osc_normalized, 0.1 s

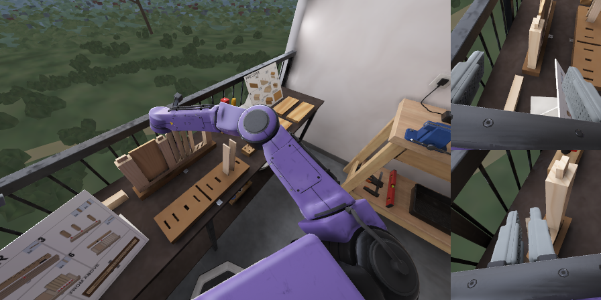R 736 -100 1058, 68 -47 -57, -57 -82 0, 13. L 490 396 1178, 52 -70 -49, -84 -53 -15, 94. Base. Camera 123 -31 1483, 62 -27 -73, -40 -92 0

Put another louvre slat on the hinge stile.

[-0.003, -0.001, 0.042, 0.000, 0.000, 0.000, 0.58, 0.000, 0.000, 0.000, 0.000, 0.000, 0.000, -1.00, 0.000, 0.000, 0.000]
